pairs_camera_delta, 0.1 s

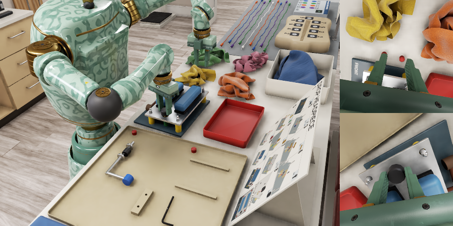R -18 -14 1163, 6 82 57, -70 -37 61, 31. L 135 -215 1353, 5 81 58, 87 25 -42, 34. Base. Camera 737, -6 -82 -57

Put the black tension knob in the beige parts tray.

R: position x=+0 y=-1 z=+0 rotation rx=-0.9 ry=-13.0 rz=-9.1 grip=-31 | L: position x=+0 y=+0 z=+0 | base forward=+0 left=+0 turn_left=+0.0
